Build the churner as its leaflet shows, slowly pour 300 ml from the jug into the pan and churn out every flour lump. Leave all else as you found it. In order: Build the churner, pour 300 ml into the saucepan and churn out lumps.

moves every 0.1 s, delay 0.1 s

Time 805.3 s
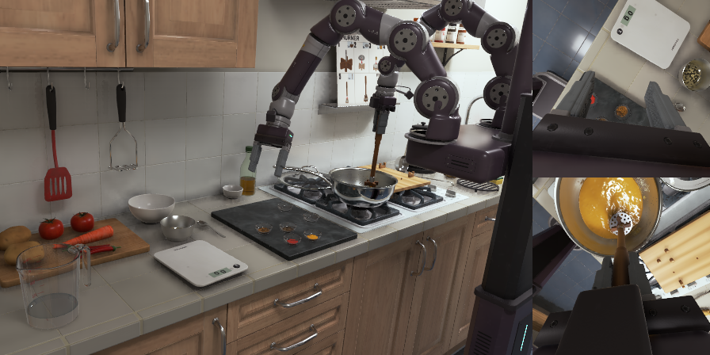C516 R604572672497600501466498594023e645466643 L502587573479589460411500546070e553480580

R497500459500444498500
R484499463500443498500
R472499472500443498500
R464500485500447500500
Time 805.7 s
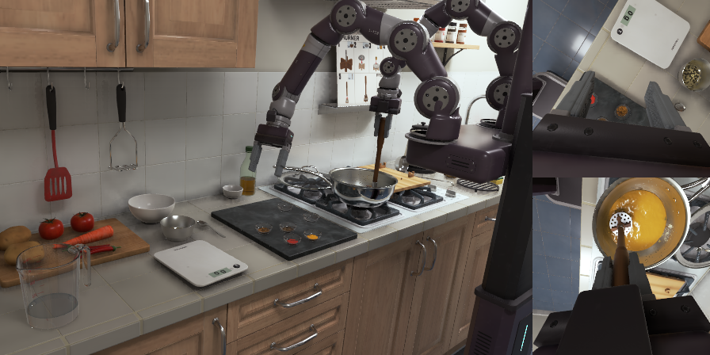C516 R600572655499600501406499535023e644464635 L502587573479589460411500546070e553480580

R461500500500482501500
R462499513500528501500
R469499526500551502500
R478499536500557502500
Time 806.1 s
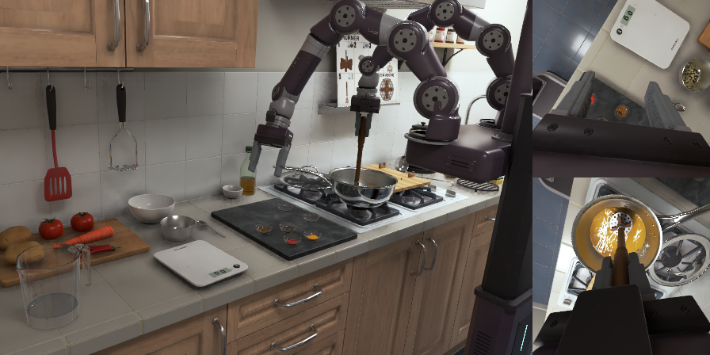C516 R583573658500600500405500533023e634470636 L502587573479589460411500546070e553480580

R493499540500558502500
R508499541500558501500
R522498535500557501500
R532499527501558501500
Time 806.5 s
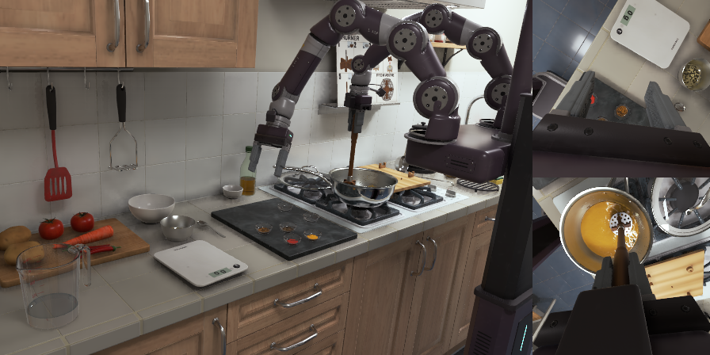C516 R583573676499600499464500593023e632475645 L502587573479589460411500546070e553480580

R539499514501557500500
R542499502501555499500
R530499498501537498500
R513500499501514497500
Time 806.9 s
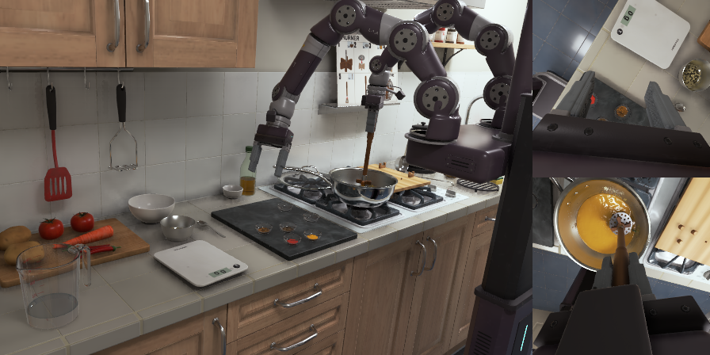C516 R599572679496600500548502588023e642469647 L503587573479589460411500546070e553480580

hold
hold
hold
hold
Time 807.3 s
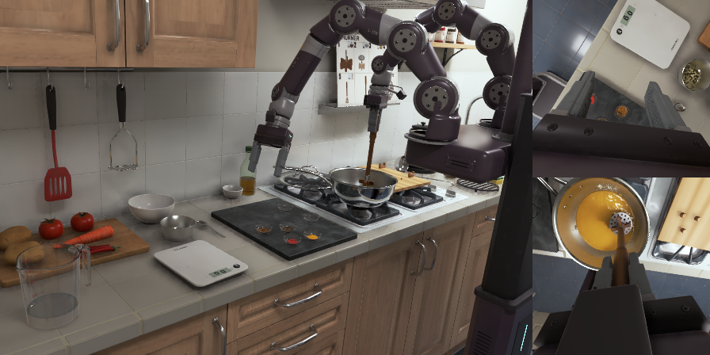C516 R599572679497600499550502586023e642469647 L502587573479589460411500546070e553480580

hold
R485501505501523498500
R466502506501547498500
R459501495501556500500
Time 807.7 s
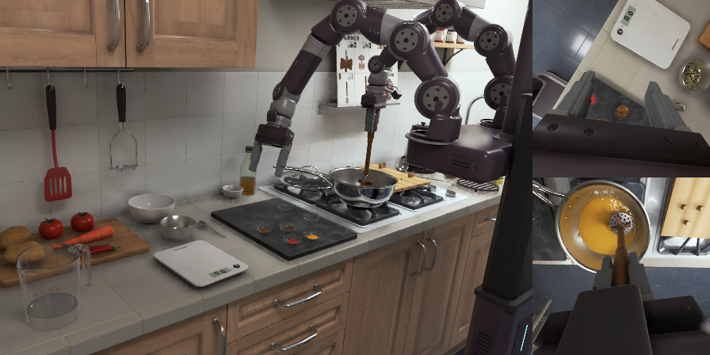C516 R595572680499600499570501571023e640470648 L503587573479589460411500546070e553480580

R465500481501556502500
R479499467501557501500
R493499458501557502500
R511498458500556502500
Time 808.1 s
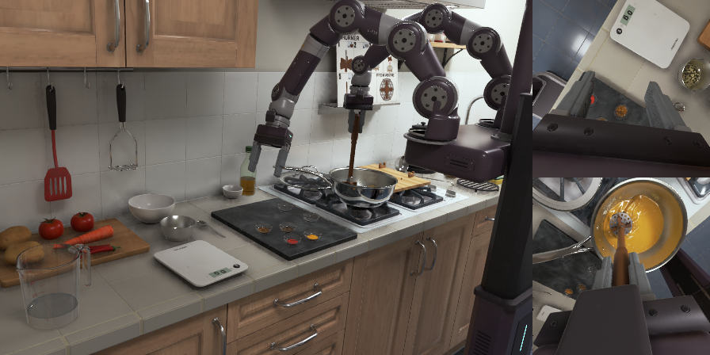C516 R582573671499600501600501493023e632475645 L502587573479589460411500546070e553480580

R524498462499557502500
R536499474498557500500
R543499487498549499500
R542499505499509499500
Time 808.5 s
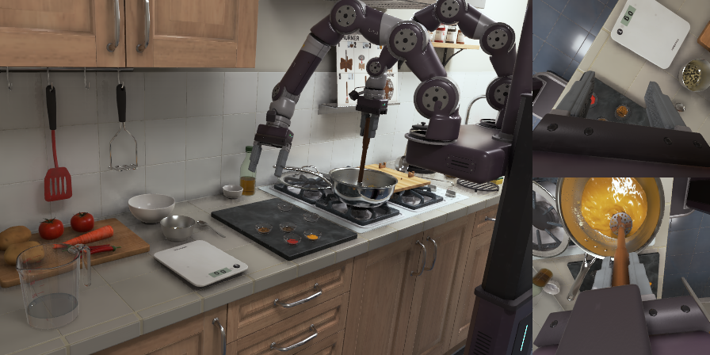C516 R592573657498600501560503420023e638468636 L502587573479589460411500546070e553480580

R536499520500466499500
R524499533500447499500
R511499540500443499500
R494499540501442500500
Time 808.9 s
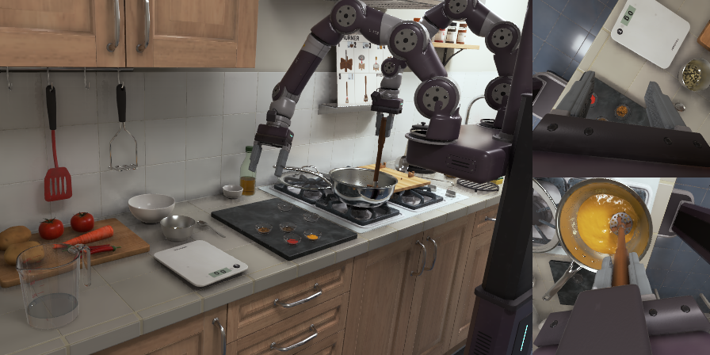C516 R605573666498600500590502457023e645465639 L503587573479589460411500546070e553480580

R479499537502442500500
R467499525502443500500
R459499511501442501500
R459499494501443502500
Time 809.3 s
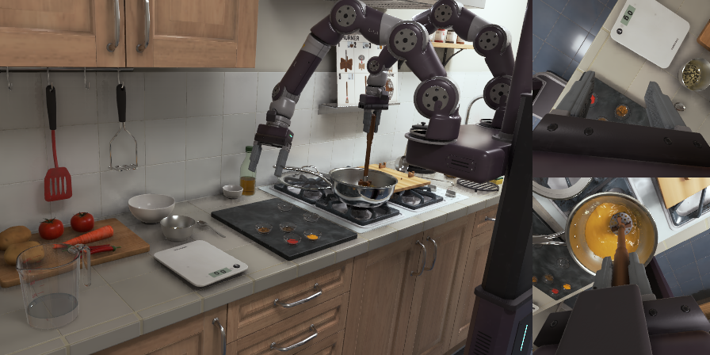C516 R595573680500600499591500542023e640471647 L502587573479589460411500546070e553480580

R464499479502443502500
R476499466501443501500
R488498458500442501500
R506498458500443501500
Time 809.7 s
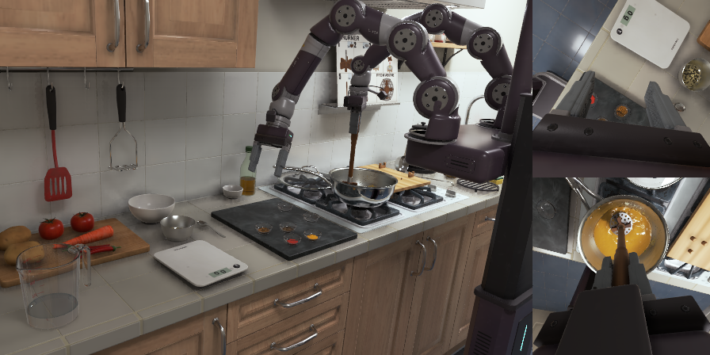C516 R580573670499600501526499597023e631475644 L502587573479589460411500546070e553480580

R522499462500444500500
R535499473499444499500
R543498486499444498500
R544498503500444498500
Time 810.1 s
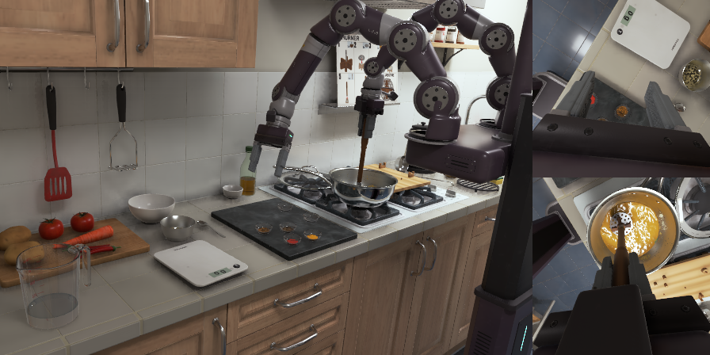C516 R589573655497600501443498582023e636469635 L502587573479589460411500546070e553480580

R541499518500443499500
R530499531500444499500
R516499538501453499500
R496499540501493499500
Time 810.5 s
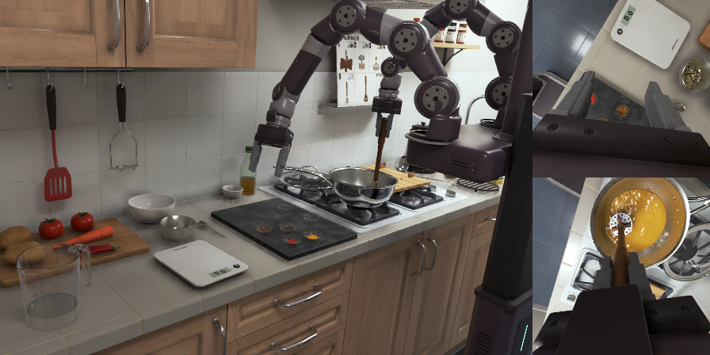C516 R604573664498600500401498511023e645464637 L503587573479589460411500546070e553480580

R480499536500535500500
R467499526501554500500
R460499513501557501500
R460499497501558501500
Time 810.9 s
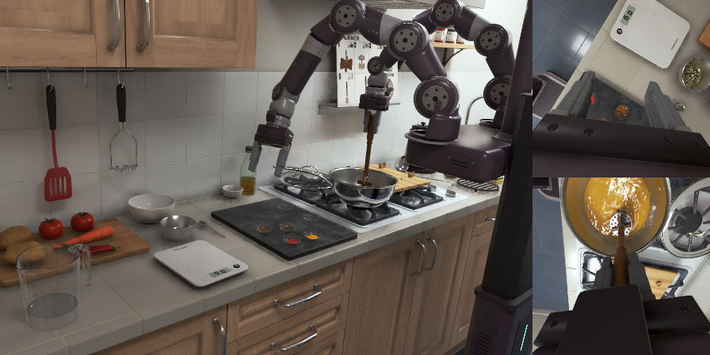C516 R594573677500600500417500556023e640470646 L502587573479589460411500546070e553480580

R465499484501557501500
R477498472500557502500
R491498465500558502500
R507498465499558501500
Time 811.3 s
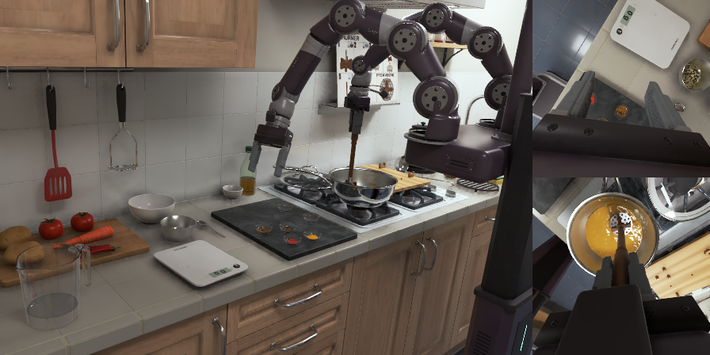C516 R581573669499600501489498599023e632475643 L502587573479589460411500546070e553480580

R522499469498557501500
R534499480499558500500
R541498493498557499500
R542498508498557499500
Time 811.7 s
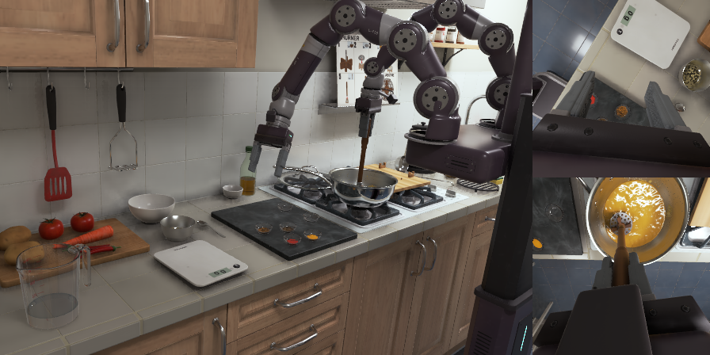C516 R590573657498600501570501571023e636469636 L502587573479589460411500546070e553480580

R538499520499557499500
R526499530499556499500
R514499535499556500500
R499499536500558500500
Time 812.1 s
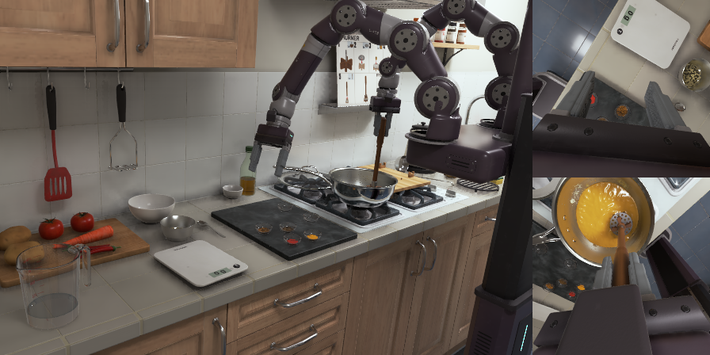C516 R604573666498600500600502494023e644465639 L503587573479589460411500546070e553480580

R487499532500558500500
R475499521500557500500
R469499508501549501500
R467499495501508501500
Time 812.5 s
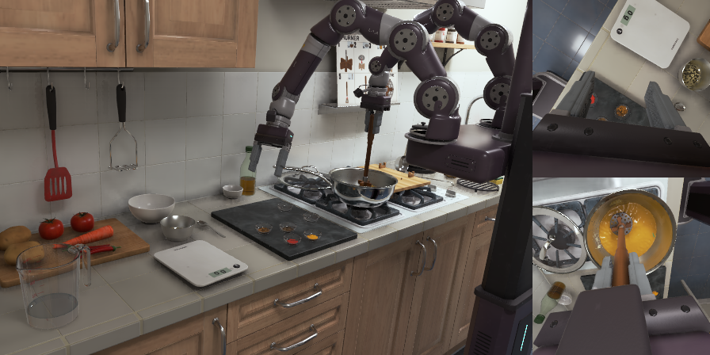C516 R596573678499600500560500420023e641470646 L502587573479589460411500546070e553480580

R470498484500465501500
R479498474500447501500
R490498469500444501500
R505498468500443500500
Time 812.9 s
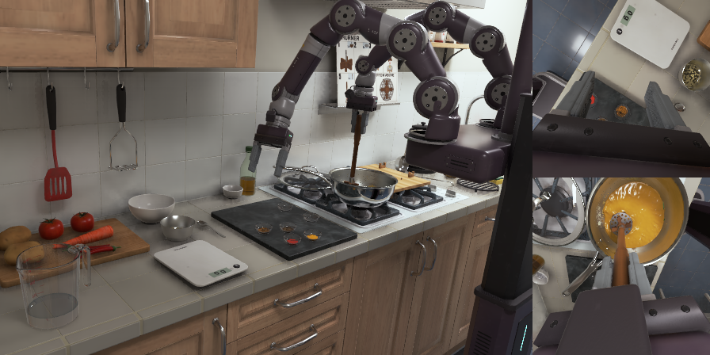C516 R584573668498600501595502468023e633473642 L502587573479589460411500546070e553480580

R516498472500443500500
R526499481500442500500
R531499492500443499500
R530499504500444498500
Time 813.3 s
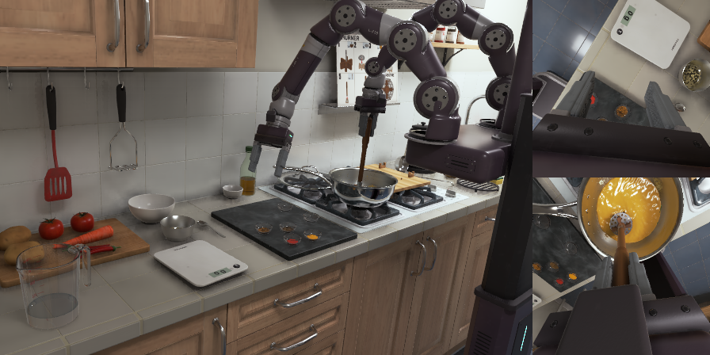C516 R591573660497600501590502543023e637469637 L502587573479589460411500546070e553480580

R526499514500444499500
R517499522500444499500
R508499526501444499500
R497498526501443500500
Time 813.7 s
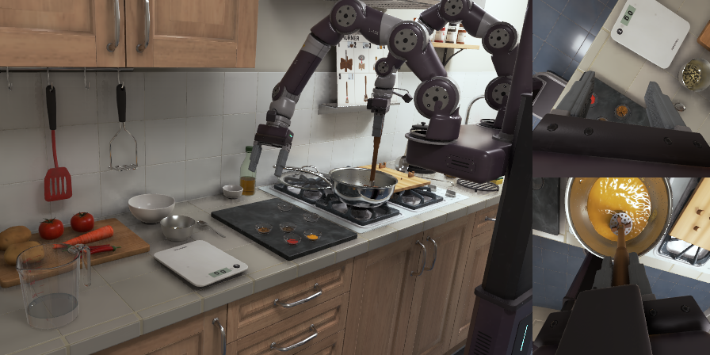C516 R600573666498600500527501596023e643466639 L502587573479589460411500546070e553480580

R487498523501443500500
R480499514501444501500
R475499504501443501500
R477499493501444501500
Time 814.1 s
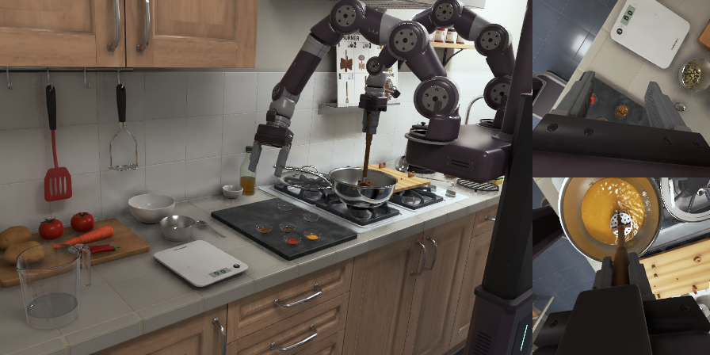C516 R593573674499600500443500582023e639470645 L502587573479589460411500546070e553480580

R482498484501444501500
R491498478501444501500
R499498475501452500500
R507499477500492500500
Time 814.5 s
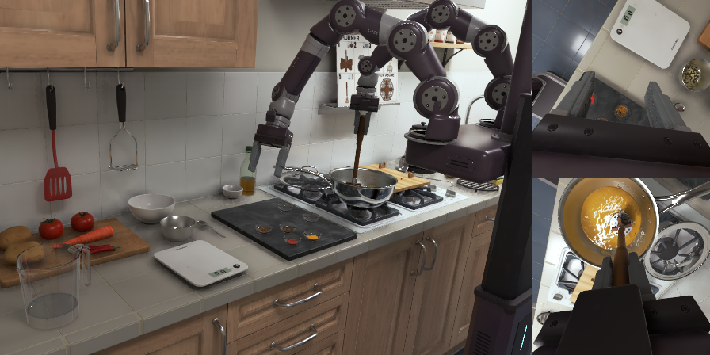C516 R586573667498600501401498511023e635472642 L502587573479589460411500546070e553480580

R513499481499535500500
R518498489499554500500
R521499497499557500500
R520499506499556500500
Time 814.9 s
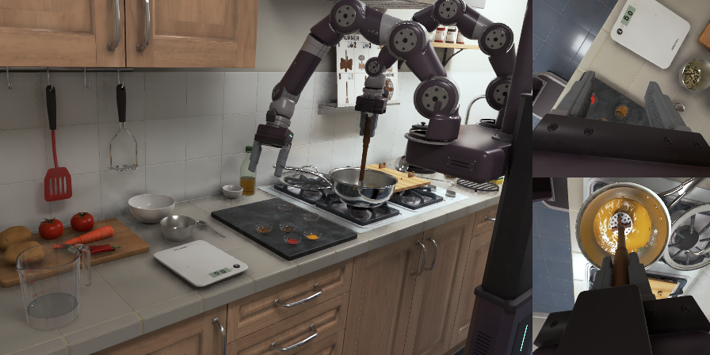C516 R591573660498600501418498557023e637468637 L502587573479589460411500546070e553480580

R516498514499556500500
R511499519499557500500
R505499520500556500500
R498499520500557500500
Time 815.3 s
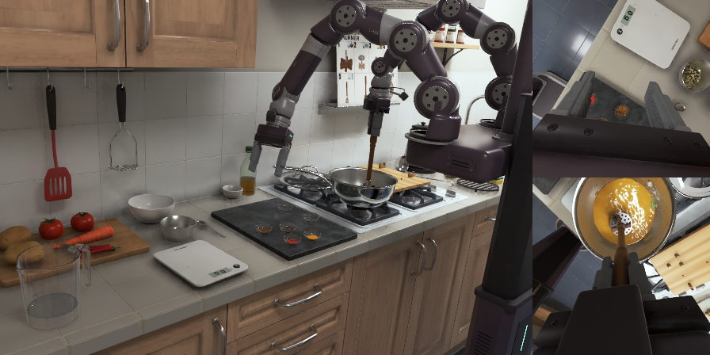C516 R597573666498600500491500600023e641467640 L502587573479589460411500546070e553480580

R493499516500552500500
R495498509500531501500
R499498503500511501500
R502499500500502500500
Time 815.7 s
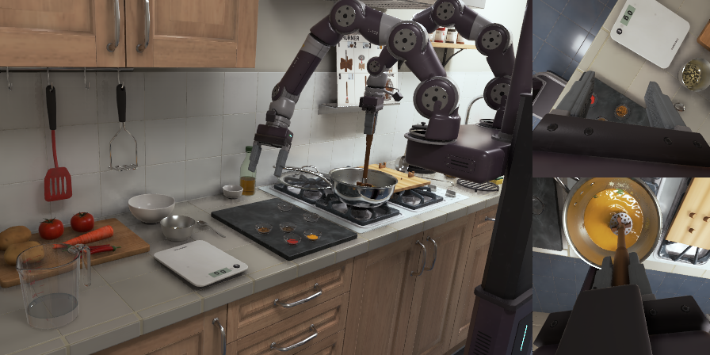C516 R594573672498600500549501587023e639469643 L502587573479589460411500546070e553480580

hold
hold
hold
hold
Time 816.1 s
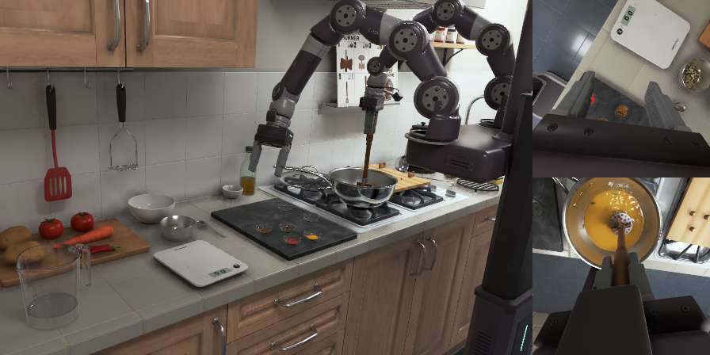C516 R595573672499600501550500587023e639469643 L502587573479589460411500546070e553480580

R502498499
R502498498
R502498498
hold
